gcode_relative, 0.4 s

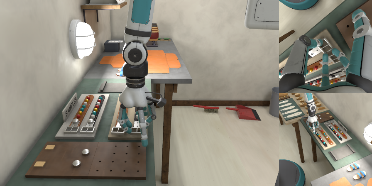R 446 203 24, 0 0 -100, 91 42 1, 36, tips 0 -25 146, 92 -30 143, 16 22 147, -16 22 147, -93 -31 143. Base. Camera 134 798 437, 41 -82 -40, -90 -44 -1

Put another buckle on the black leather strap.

G91 G1 X0.7 Y-0.4 Z0.6 A0.0 B0.0 C0.0 S35.4
M100 (thumb) 0.0 -39.0 21.9
M100 (index) 13.5 -4.1 -8.4
M100 (middle) 22.1 30.0 18.1
M100 (ring) -21.9 29.1 18.0
M100 (little) -19.1 -5.8 -13.5
